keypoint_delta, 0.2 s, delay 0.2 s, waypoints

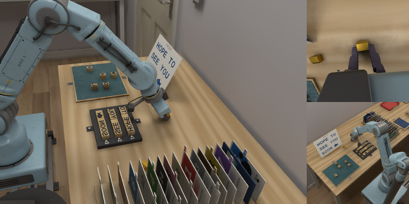R 63 625 815, 39 90 17, 39 1 -92, 24. Camera 632, 3 58 82, 100 -5 0

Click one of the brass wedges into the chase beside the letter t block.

R500496501504500490496500506
